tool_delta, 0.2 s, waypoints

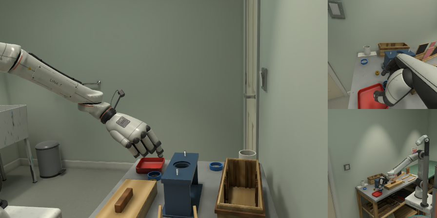R -66 337 906, 40 86 32, 68 -4 -73, 39, tips 21 25 176, 22 108 178, 9 62 106, -14 57 94, -30 55 85. Camera 1245, -1 19 98, 100 6 0

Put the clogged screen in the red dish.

R493508498508493486500t500500500i500500500m499500500r500500500l500501500
